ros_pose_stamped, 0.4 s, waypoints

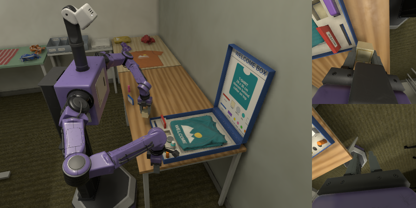R 430 -334 202, 0 0 -100, -10 -99 0, 30. L 350 197 127, -1 0 -100, -98 21 0, 46. Base. Camera 428 -966 1056, 0 80 -59, 100 0 0
right_pose: {position: {x: 0.4304, y: -0.3345, z: 0.2024}, orientation: {x: 0.999, y: -0.051, z: 0.002, w: 0.002}}
right_gripper: {position: 0.0298}
left_pose: {position: {x: 0.3500, y: 0.1974, z: 0.1275}, orientation: {x: 0.628, y: -0.778, z: -0.001, w: 0.002}}
left_gripper: {position: 0.0456}
base: {forward: 0.0000, left: 0.0000, turn_left: 0.000}

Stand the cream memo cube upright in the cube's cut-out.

right_pose: {position: {x: 0.4303, y: -0.3346, z: 0.2024}, orientation: {x: 0.999, y: -0.051, z: 0.002, w: 0.002}}
left_pose: {position: {x: 0.4853, y: 0.0981, z: 0.1240}, orientation: {x: 0.773, y: -0.634, z: -0.001, w: -0.001}}
left_gripper: {position: 0.0426}
